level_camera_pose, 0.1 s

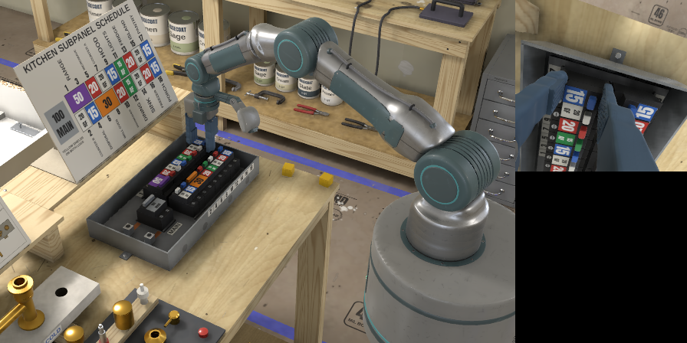R -137 1133 1557, 0 100 0, 87 0 -50, 45. Base. Camera 2065, 0 62 79, 100 0 0
R466783639500600500587500450045 B500500500

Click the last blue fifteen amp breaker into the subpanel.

R466786639499600500587501450035
